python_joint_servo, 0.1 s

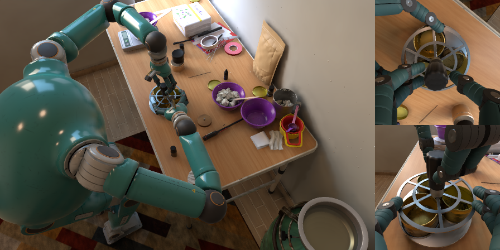R joints 78 62 -63 123 -113 17 -102, 448 50 64, 16 91 -37, 99 -14 9, 104, tips 0 -61 146, 12 60 147, -12 60 147. L joints 113 57 -66 118 -90 95 -163, 452 88 108, 0 1 -100, -35 94 1, 36, tips 0 27 146, 12 -26 147, -12 -26 147. Torso joints 231. Base. Camera 163 -665 1030, 25 49 -84, 85 -52 -5
right.servo_j([1.369, 1.079, -1.106, 2.138, -1.969, 0.295, -1.783])
right.gripper.move(0.104)
right.move_thumb(0.000, -0.061, 0.146)
right.move_index(0.012, 0.060, 0.147)
right.move_middle(-0.012, 0.060, 0.147)
left.servo_j([1.975, 1.002, -1.147, 2.067, -1.566, 1.667, -2.845])
left.gripper.move(0.036)
left.move_thumb(0.000, 0.027, 0.146)
left.move_index(0.012, -0.026, 0.147)
left.move_middle(-0.012, -0.026, 0.147)
torso.move(0.231)
base.move(0.000, 0.000, 0.000)

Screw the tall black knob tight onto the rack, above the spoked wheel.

right.servo_j([1.365, 1.077, -1.110, 2.134, -1.975, 0.299, -1.787])
right.move_thumb(0.000, -0.062, 0.146)
left.servo_j([1.974, 1.001, -1.145, 2.066, -1.565, 1.668, -2.728])
left.gripper.move(0.035)
left.move_index(0.012, -0.027, 0.147)
